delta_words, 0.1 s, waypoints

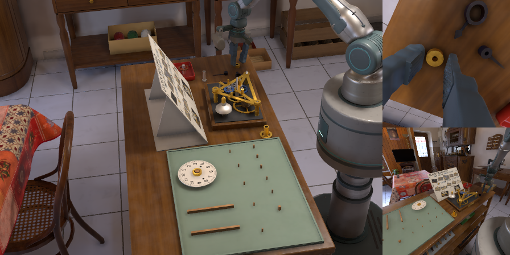R 137 1211 2032, -9 99 -6, -89 -11 -45, 31. Base. Camera 1242, -3 61 79, 100 5 0

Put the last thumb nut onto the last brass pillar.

R down 17 away 1 tipaway 0 B500501500
